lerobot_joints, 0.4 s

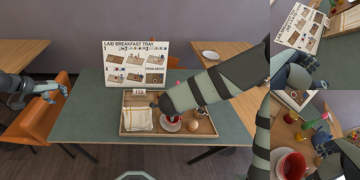R joints 142 6 40 134 64 1 48, 415 -194 122, -7 -14 -99, 83 -55 2, 81, tips 13 -8 104, 18 87 105, 3 88 106, -11 88 102. L joints 148 80 55 113 68 -20 -89, 434 333 204, 0 -1 -100, -77 64 -1, 33, tips 13 -16 104, 18 -62 105, 3 -63 105, -10 -63 102. Torso joints 678. Base. Head 0 49. Camera 132 3 609, 66 0 -75, 0 -100 0
{"right_j1.pos": 142.3, "right_j2.pos": 6.4, "right_j3.pos": 40.4, "right_j4.pos": 133.6, "right_j5.pos": 64.4, "right_j6.pos": 0.8, "right_j7.pos": 47.7, "right_grip.pos": 100, "right_thumb_x.pos": 13.0, "right_thumb_y.pos": -8.4, "right_thumb_z.pos": 103.9, "right_index_x.pos": 18.1, "right_index_y.pos": 87.0, "right_index_z.pos": 105.0, "right_middle_x.pos": 3.3, "right_middle_y.pos": 87.8, "right_middle_z.pos": 105.7, "right_ring_x.pos": -10.7, "right_ring_y.pos": 88.2, "right_ring_z.pos": 102.2, "left_j1.pos": 147.6, "left_j2.pos": 80.1, "left_j3.pos": 54.8, "left_j4.pos": 112.8, "left_j5.pos": 67.8, "left_j6.pos": -20.3, "left_j7.pos": -89.5, "left_grip.pos": 41, "left_thumb_x.pos": 12.8, "left_thumb_y.pos": -16.3, "left_thumb_z.pos": 104.1, "left_index_x.pos": 18.2, "left_index_y.pos": -62.1, "left_index_z.pos": 105.1, "left_middle_x.pos": 3.0, "left_middle_y.pos": -62.5, "left_middle_z.pos": 105.0, "left_ring_x.pos": -10.4, "left_ring_y.pos": -62.7, "left_ring_z.pos": 102.4, "t1.pos": 678.2, "forward.pos": 0.0, "left.pos": 0.0, "turn_left.pos": 0.0, "pan.pos": -0.1, "tilt.pos": 48.8}

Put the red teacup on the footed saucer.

{"right_j1.pos": 157.4, "right_j2.pos": 26.4, "right_j3.pos": 38.3, "right_j4.pos": 138.2, "right_j5.pos": 60.7, "right_j6.pos": 1.7, "right_j7.pos": 17.4, "right_grip.pos": 99, "right_thumb_x.pos": 13.0, "right_thumb_y.pos": -8.4, "right_thumb_z.pos": 103.9, "right_index_x.pos": 18.0, "right_index_y.pos": 87.1, "right_index_z.pos": 105.0, "right_middle_x.pos": 3.4, "right_middle_y.pos": 88.1, "right_middle_z.pos": 105.7, "right_ring_x.pos": -10.7, "right_ring_y.pos": 87.8, "right_ring_z.pos": 102.1, "left_j1.pos": 147.4, "left_j2.pos": 80.0, "left_j3.pos": 54.7, "left_j4.pos": 112.6, "left_j5.pos": 67.7, "left_j6.pos": -20.3, "left_j7.pos": -89.5, "left_grip.pos": 42, "left_thumb_x.pos": 12.9, "left_thumb_y.pos": -16.1, "left_thumb_z.pos": 104.1, "left_index_x.pos": 18.1, "left_index_y.pos": -62.0, "left_index_z.pos": 105.1, "left_middle_x.pos": 3.5, "left_middle_y.pos": -63.3, "left_middle_z.pos": 105.3, "left_ring_x.pos": -10.4, "left_ring_y.pos": -63.0, "left_ring_z.pos": 102.3, "t1.pos": 678.3, "forward.pos": 0.2, "left.pos": -0.2, "turn_left.pos": 0.0, "pan.pos": -0.1, "tilt.pos": 48.8}
